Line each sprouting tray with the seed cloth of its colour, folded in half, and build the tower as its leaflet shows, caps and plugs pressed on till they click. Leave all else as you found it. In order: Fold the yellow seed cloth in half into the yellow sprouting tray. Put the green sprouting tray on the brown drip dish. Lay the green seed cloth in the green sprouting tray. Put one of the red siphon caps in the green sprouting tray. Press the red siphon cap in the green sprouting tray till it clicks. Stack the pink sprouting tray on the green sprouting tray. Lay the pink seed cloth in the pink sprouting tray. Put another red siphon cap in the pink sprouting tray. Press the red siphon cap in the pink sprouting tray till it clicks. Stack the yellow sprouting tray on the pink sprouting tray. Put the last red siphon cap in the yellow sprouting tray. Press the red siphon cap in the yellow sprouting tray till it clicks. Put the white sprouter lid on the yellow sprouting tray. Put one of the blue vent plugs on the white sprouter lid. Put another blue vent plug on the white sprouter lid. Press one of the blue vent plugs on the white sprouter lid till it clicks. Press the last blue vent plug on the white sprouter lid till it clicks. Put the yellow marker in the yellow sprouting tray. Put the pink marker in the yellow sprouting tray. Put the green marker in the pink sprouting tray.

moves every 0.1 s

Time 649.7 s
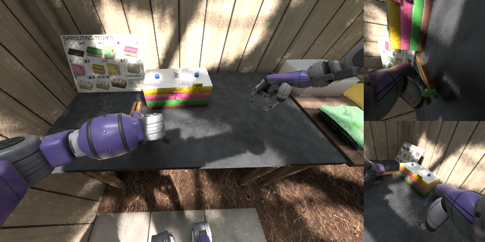C551 R568572332472595486450497586022t515521624i515573626m506544574r490540566e625523251 L443609328427568490509495400011t515472624i515435625m507457574r490460566e414561275

L497502500
L498501500
hold
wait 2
Lt500495500i500504500
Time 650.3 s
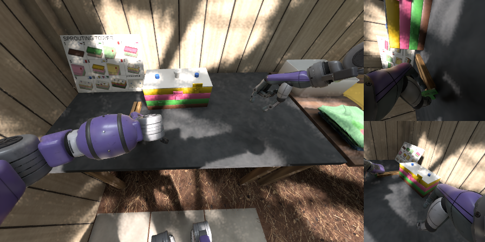C551 R568572332472595486450497586022t515521624i515573626m506544574r490540566e625523251 L442610328427568490509496400011t515472624i515435625m507457574r490460566e413561275

hold
hold
Lt500497500i500504500
Lt500497500i500504500
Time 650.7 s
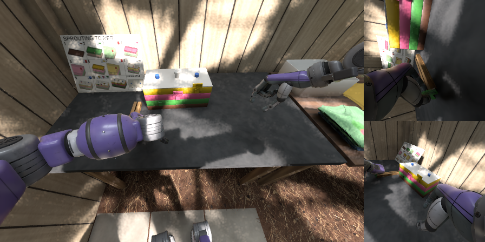C551 R567572332472595486450497586022t515521624i515573626m506544574r490540566e625523251 L442610328427568490509496400004t515467624i516439625m507457574r490460566e413561275

Lt500497500i500504500
Lt500497500i501504500
Lt500497500i501504500
Lt500497500i501504500
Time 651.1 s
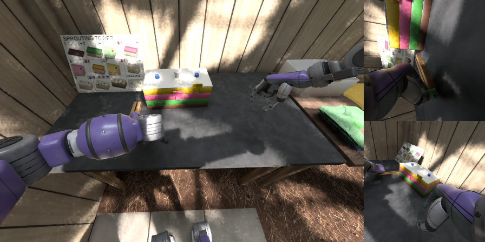C551 R567572332472595486450497586022t515521624i515573626m506544574r490540566e625523251 L442610328427568490509496400000t515464624i516443625m507457574r490460566e413561275

Lt500496500i500504500
Lt500496500i500505500
Lt500497499i500503499m500500499r500500499
Lt500494498i501507497m500500497r500500497
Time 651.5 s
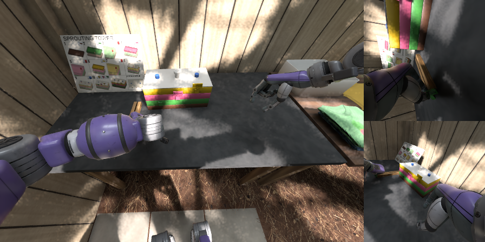C551 R567572332472595486450497586022t515521624i515573626m506544574r490540566e625523251 L442610328427568490509496400000t515462625i516446626m506457574r490460566e413561275

hold
Lt501492498i502508498m500500497r500500497
Li501508498m500500497r500500497
Lm500500497
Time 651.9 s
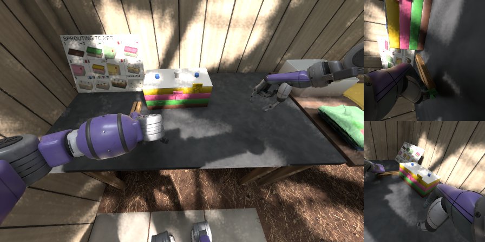C551 R567572332472595486450497586022t515521624i515573626m506544574r490540566e625523251 L442610328427568490509496400000t515461624i517447626m507457571r490460563e413561275

Lm500500497r500500497
hold
Lm500500497r500499497
hold
hold
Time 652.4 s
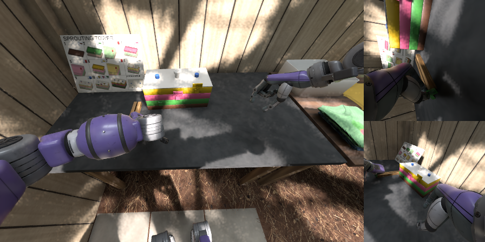C551 R567572332472595486450497586022t515521624i515573626m506544574r490540566e625523251 L442610328427568490509496400000t515462625i516447626m507457566r490459558e413561275

L500498500m500499498r500499499
L500496499
L500495498
L500494498
